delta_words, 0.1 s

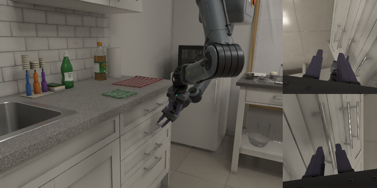R 128 521 1362, -54 79 30, 69 62 -39, 27. L 166 351 1104, -10 92 38, -78 -31 54, 33. Base. Camera 1220, 0 24 97, 100 -1 0

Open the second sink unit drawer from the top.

R right 0 L left 19 up 13 away 34 tipaway 5 cw 2 tipleft 1 B500500500
